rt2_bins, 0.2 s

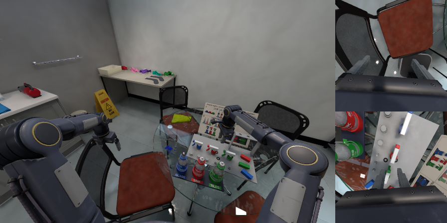R 604 -275 183, 0 0 -100, 99 11 0, 32. L 445 421 182, 0 0 -100, 0 -100 0, 110. Base. Camera 61 12 758, 81 11 -57, 13 -99 0

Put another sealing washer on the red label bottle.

0 138 119 95 129 128 134 181 128 128 128 128 128 128 0 128 128 128
